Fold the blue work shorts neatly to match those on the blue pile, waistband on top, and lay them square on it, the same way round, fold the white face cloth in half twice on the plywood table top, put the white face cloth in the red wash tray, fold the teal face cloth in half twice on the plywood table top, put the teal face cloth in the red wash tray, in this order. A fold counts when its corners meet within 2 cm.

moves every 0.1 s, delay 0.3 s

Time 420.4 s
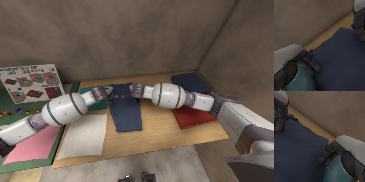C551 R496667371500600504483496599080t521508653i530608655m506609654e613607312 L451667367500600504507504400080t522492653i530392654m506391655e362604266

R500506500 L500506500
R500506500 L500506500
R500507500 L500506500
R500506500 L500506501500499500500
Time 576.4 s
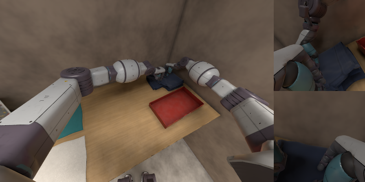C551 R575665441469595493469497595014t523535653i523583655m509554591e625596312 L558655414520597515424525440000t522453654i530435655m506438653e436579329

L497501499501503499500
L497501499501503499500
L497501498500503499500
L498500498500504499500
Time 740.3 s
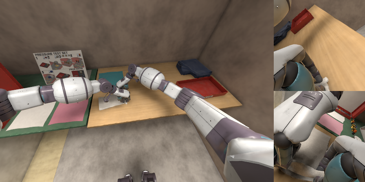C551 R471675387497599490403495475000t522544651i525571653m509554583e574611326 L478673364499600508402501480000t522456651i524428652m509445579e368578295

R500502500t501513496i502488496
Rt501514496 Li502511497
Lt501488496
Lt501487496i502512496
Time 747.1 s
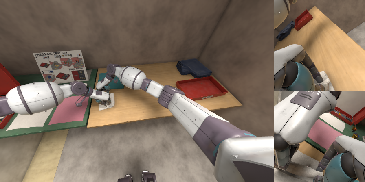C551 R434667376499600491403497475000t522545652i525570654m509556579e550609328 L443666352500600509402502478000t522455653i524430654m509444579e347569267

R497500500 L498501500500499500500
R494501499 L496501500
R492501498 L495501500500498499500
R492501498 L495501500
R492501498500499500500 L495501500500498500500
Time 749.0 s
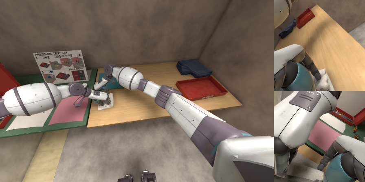C551 R429667375499600491404497474018t521531653i522585654m509555589e546609328 L440666352500600509403502475018t521468653i523415654m509446589e345569265

Rm500500502 Lt500499500m500500501
hold
Rm500500501
hold
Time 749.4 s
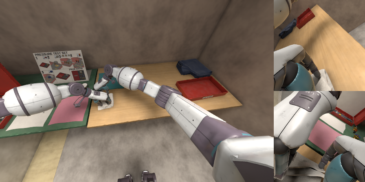C551 R429667375499600491404497474025t521527653i522590655m509554592e546609328 L440666352500600509403502475026t521474653i522410654m509446592e345569265

hold
R500499500 L500499500
R499494500 L499493500
R498488500 L498487500
R497485499 L497485499
R497485499 L497486499
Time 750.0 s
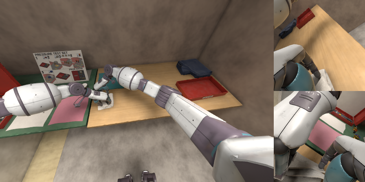C551 R429667375499600491404497474025t521527653i522590655m509554593e546609328 L440666352500600509403502475025t521474653i522410655m509446593e345569265

R497485500 L497486499e497491498
R497484500 L497485499
R497485499e500491505 L497485499
R497486499 L497486498
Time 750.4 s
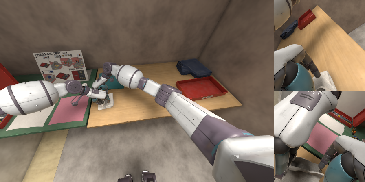C551 R428662375499600491404497474025t521527653i522590655m509554593e546607329 L438661352500600509403502475025t521474653i522410655m509446593e344567263

R498491500 L499490499
hold
hold
hold
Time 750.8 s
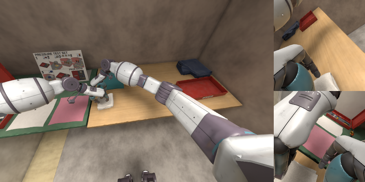C551 R427655375499600491404497474025t521527653i522590655m509554593e546604331 L437654352500600509403502475025t521474653i522410655m509446593e343563262

hold
hold
L493496498500498499500
L485492497500495498500
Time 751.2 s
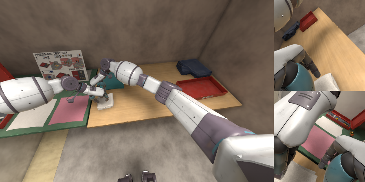C551 R427655375499600491404496474025t521527653i522590655m509554593e545604331 L437653351500600509403502475025t521474653i522410655m509446593e343563261

L477487496501493497500
L472485495501491497500
L468486495502489497500
L467489495502487496500
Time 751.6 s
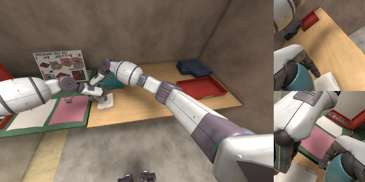C551 R427655375499600491404496474025t521527653i522590655m509554593e545604331 L434652351501600509404503471025t521473653i522410655m509446593e341562258

L467492496502487496500
L468494499502486497500
L470496500502486498500
L472498501502486498500
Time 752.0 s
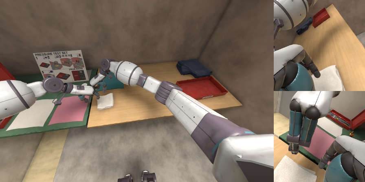C551 R427655375499600491404496474025t521527653i522590655m509554593e545604331 L422646349504599512410509457025t521473653i522410655m509446593e336558245

L475498502502487498500
L479499502502489498500
L484499502501491498500
L489500503501493499500
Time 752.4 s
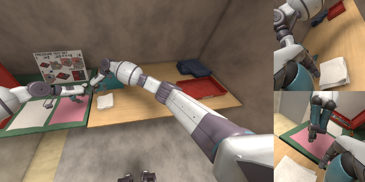C551 R427655375499600491404496474025t521527653i522590655m509554593e545604331 L409644349505599516421514440025t521473653i522410655m509446593e334555233

L494500502
hold
hold
hold
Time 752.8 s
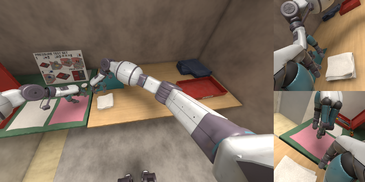C551 R427655375499600491404496474025t521527653i522590655m509554593e545604331 L402644350506598518431517430025t521473653i522410655m509446593e333554229

R499500500500499499500
R498501501501497499500
R497503501501496498500
R496505501501495498500
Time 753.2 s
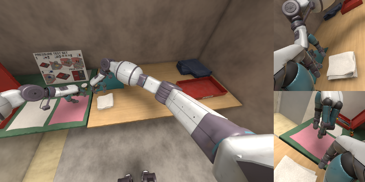C551 R427655375499600491404497474025t521527653i522590655m509554593e545604331 L401644350506598518431517429025t521473653i522410655m509446593e333554228

R495505501501494497500
R496505501501494497500
R495505501502494497500
R496505502502494497500
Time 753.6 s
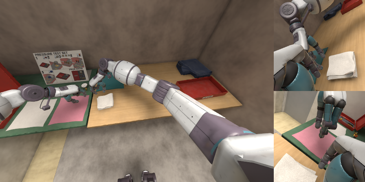C551 R426656375502600492405499467025t521527653i522590655m509554593e542602332 L401644350506598518431517429025t521473653i522410655m509446593e333554228

R496505501501494496500e484489503
R496506501501494496500e485487504 Le500496501
R496506501502493497500e485486503
R496506501502493497500e485487502
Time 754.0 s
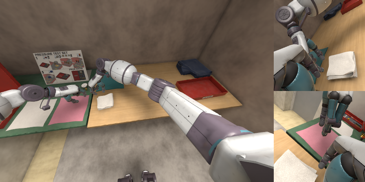C551 R424658376507600494409504459025t521527653i522590655m509554593e535599332 L401644350506598518431517429025t521473653i522410655m509446593e333554228

R496506501502494497500e484487502
R497507501501494497500e484489501
R497505501501493497500e485489501
R498506501502493497500e486490500
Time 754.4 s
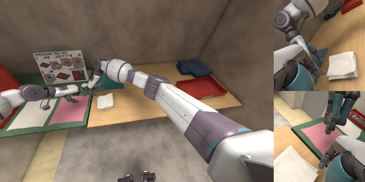C551 R422661376513599498414510450025t521527653i522590655m509554593e529594333 L401644351505598518431517429025t521473653i522410655m509446593e333553229

R497507500502493498500e486491499
R497506501502494498500e485490499
R497507500502494498500e485492498
R498507500502493497500e485493498
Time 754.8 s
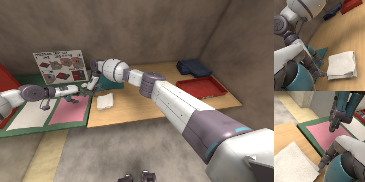C551 R422664376517599501420514442025t521527653i522590655m509554593e522589333 L401644350506598518431517429025t521473653i522410655m509446593e333553228

R498506501502494498500e485494497
R498506500501495498500e487497496
R499503501501496498500
R500504500501496499500
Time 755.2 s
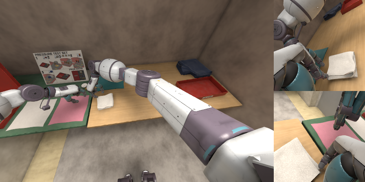C551 R421667377519598506426518435025t521527653i522590655m509554593e516585333 L401644350506598518431517429025t521473653i522410655m509446593e333553229

hold
hold
L500500500
hold
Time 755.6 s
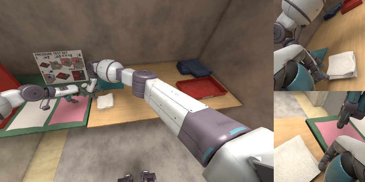C551 R420669377521598508431521431025t521527653i522590655m509554593e512585331 L401643350506598518431517429025t521473653i522410655m509446593e333553228

hold
R499501500
R499502500
R500503499
R500503500
R500503500
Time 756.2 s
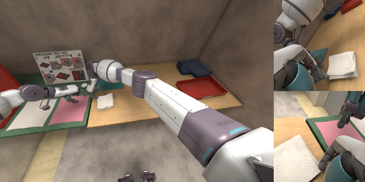C551 R420669377521597508431521431025t521527653i522590655m509554593e511585331 L401643350506598518431517429025t521473653i522410655m509446593e333553228

R499502500
R500503500
R500503500
R500503500
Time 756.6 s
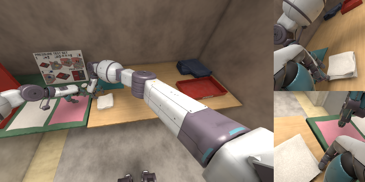C551 R420670377521598508431521431025t521527653i522590655m509554593e511585331 L401643350506598518431517429025t521473653i522410655m509446593e333553228

R499502500
R499503499
R500503499
R500503500500501499500
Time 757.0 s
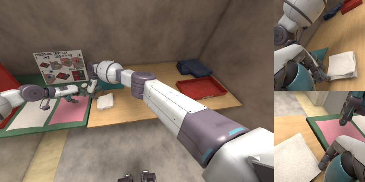C551 R420671377521597508431521431025t521527653i522590655m509554593e510586330 L401643350506598518431517429025t521473653i522410655m509446593e333553228

R500503500
R500503500500500500500
R501503500
R500499500
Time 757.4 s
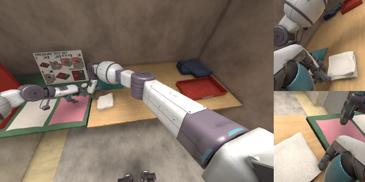C551 R420672377521597508430521431025t521527653i522589655m509554593e509586330 L401643350506598518431517429025t521473653i522410655m509446593e333553228

hold
hold
Ri499500501
hold
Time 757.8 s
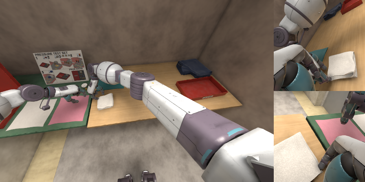C551 R420673377521597508430521431024t521527653i522589654m509554593e509586330 L401643350506598518431517429025t521473653i522410655m509446593e333553229

hold
R500500502
R500501503
R500501504i500500499
R500500504
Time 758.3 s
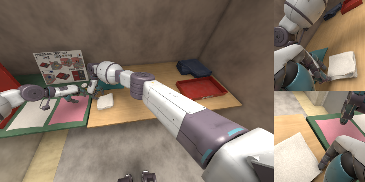C551 R420672377521597508430521431024t521527653i522589655m509554593e509586330 L401643350506598518431517429025t521473653i522410655m509446593e333553228

R499500504
R499500503
R499500503i500501500
R500500503
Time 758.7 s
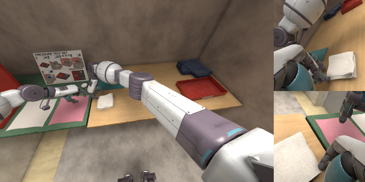C551 R420672378521597508430521431024t521527653i522589655m509554593e507585329 L401643350506598518431517429025t521473653i522410655m509446593e333553228

R499500502
R500500501
hold
hold
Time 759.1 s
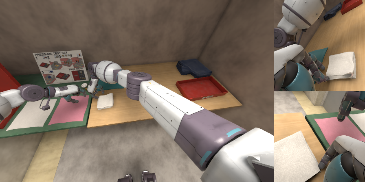C551 R420672379521597508430521431025t521527653i522589655m509554593e505585328 L401643350506598518431517429025t521473653i522410655m509446593e333553228

hold
R499497500
R498493500
R498491500500501501500
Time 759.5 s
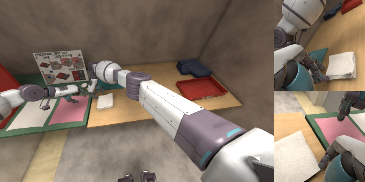C551 R420672379521597508431521431025t521527653i522590655m509554593e504585328 L401643350506598518431517429025t521473653i522410655m509446593e333553228

R499491499499503501500
R500492499498505502500
R499491499498505503500
R500493500498506503500
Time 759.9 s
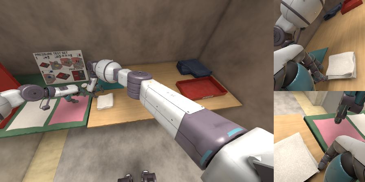C551 R419670380521598508430520432025t521527653i522590655m509554593e506584329 L401643350506598518431517429025t521473653i522410655m509446593e333553228

R500494499498506502500
R501496498498505502500e513500505
R501497498498504502500e512498506
R500498499498504502500
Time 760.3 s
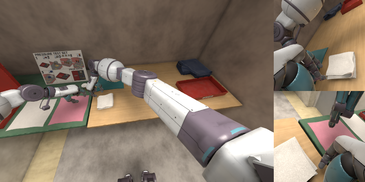C551 R418666379518598504423516438025t521527653i522590655m509554593e511585331 L401643350506598518431517429025t521473653i522410655m509446593e333553228

R501500499e507499503
R500500500499501501500e505498502
Re501498500
hold
